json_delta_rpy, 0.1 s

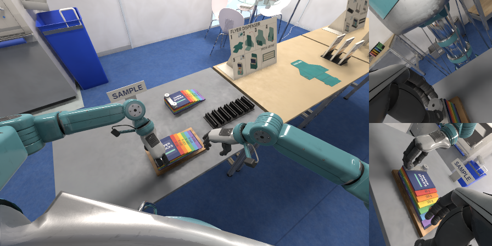R 394 -40 118, 0 0 -100, 32 95 0, 39, tips 15 20 124, 21 74 126, 4 74 125. L 325 169 81, 0 -1 -100, 56 83 0, 18, tips 14 -31 124, 22 -64 125, 4 -63 124. Base. Camera 105 16 637, 60 13 -79, 21 -98 0

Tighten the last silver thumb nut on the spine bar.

{"left": {"position": {"x": 0.5, "y": 0.2, "z": -0.1}, "rotation": {"roll": 0.1, "pitch": 0.1, "yaw": -9.8}, "grip": 0.03, "thumb": {"thumb_x": -0.6, "thumb_y": 6.4, "thumb_z": 2.0}, "index": {"index_x": 0.4, "index_y": -4.8, "index_z": 1.5}}}
